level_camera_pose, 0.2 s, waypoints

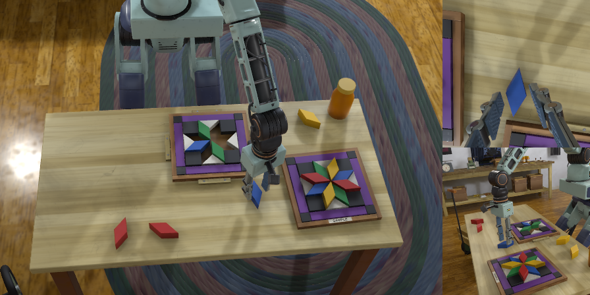R 154 1287 788, 0 100 0, -86 0 -50, 45. Base. Camera 1334, 4 81 58, 100 -4 0
R538822447500600500414500450045 B500500500

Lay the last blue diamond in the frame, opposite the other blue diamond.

R538823447500600500414500450045
